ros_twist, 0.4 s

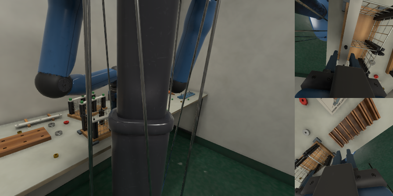R 418 -12 165, 1 0 -100, 25 -97 0, 19. L 253 120 122, 0 0 -100, 71 71 0, 39. Base. Camera -466 22 439, 95 -10 -30, -8 -99 7

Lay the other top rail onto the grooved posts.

right_twist: {linear: {x: 0.000, y: 0.000, z: 0.000}, angular: {x: 0.00, y: 0.00, z: 0.00}}
right_gripper: {position: 0.019}
left_twist: {linear: {x: 0.000, y: 0.000, z: 0.021}, angular: {x: 0.00, y: 0.00, z: 0.00}}
left_gripper: {position: 0.039}
cmd_vel: {linear: {x: 0.000, y: 0.000}, angular: {z: 0.000}}
